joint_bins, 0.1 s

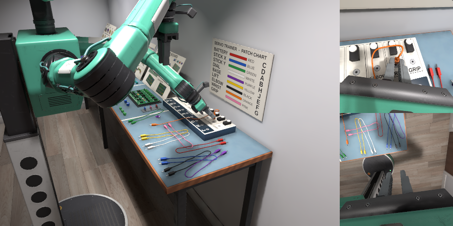R joints 154 76 -116 119 -59 115 -134, 373 -409 454, 0 0 -100, 0 -100 0, 19. L joints 88 -11 -118 61 -129 44 -99, 738 -202 77, 67 -24 -71, -33 -94 0, 10. Torso joints 696. Base. Camera 27 -1152 669, 40 80 -44, 90 -44 0

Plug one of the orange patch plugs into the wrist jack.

128 128 128 128 128 128 128 45 128 127 128 126 129 128 127 0 128 128 128 128
